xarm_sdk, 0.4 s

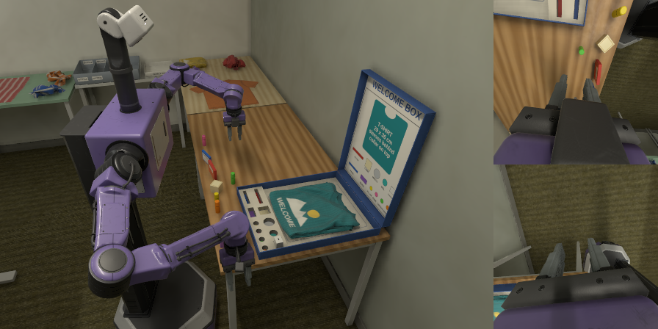R 402 -375 171, 5 -23 -97, -95 -32 3, 45. L 372 321 261, 0 0 -100, -99 -16 0, 33. Base. Camera 428 -966 1056, 0 80 -59, 100 0 0
right.set_servo_cartesian([401.8, -374.8, 171.1, 178.5, -13.6, -71.1])
right.set_gripper_position(410)
left.set_servo_cartesian([371.5, 321.1, 261.3, -180.0, 0.2, -80.6])
left.set_gripper_position(303)
base.move(0.0, 0.0, 0.0)

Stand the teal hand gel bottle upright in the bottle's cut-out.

right.set_servo_cartesian([403.6, -328.2, 164.9, 177.8, -11.3, -57.8])
base.move(0.1, 0.0, 0.0)
